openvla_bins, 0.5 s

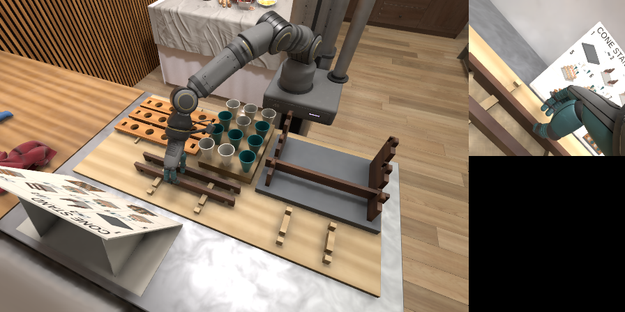R -160 56 679, -1 64 77, -38 71 -60, 25, tips 13 21 104, 18 58 106, 3 58 106. Base. Camera 636, 1 -64 -77

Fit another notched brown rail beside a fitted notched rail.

129 143 146 127 130 128 79 128 128 128 128 128 128 128 128 128 128 128 128
